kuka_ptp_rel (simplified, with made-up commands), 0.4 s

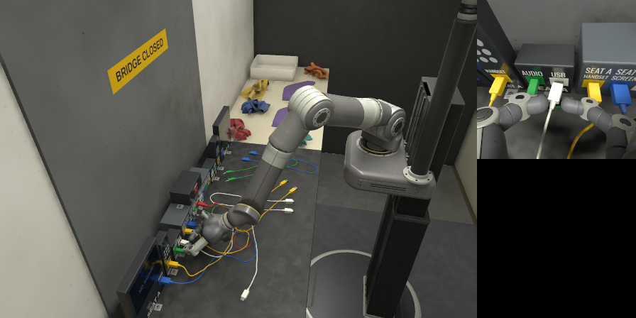R joints -50 60 -10 99 51 -36 99, 673 400 48, 78 16 -60, 12 -99 -11, 16, tips 0 -23 158, 30 124 157, 0 16 158, -30 125 157. Torso joints 869. Camera 223 1206 1047, 24 -78 -58, -96 -27 -3

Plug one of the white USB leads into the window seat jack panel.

PTP_REL {A1 -2.92, A2 0.40, A3 -2.47, A4 -1.05, A5 5.31, A6 3.14, A7 -5.09}
GRIP(34.5)
SET_thumb({thumb_x 0.0, thumb_y 1.3, thumb_z 0.4})
SET_middle({middle_x 0.0, middle_y 4.0, middle_z 0.4})
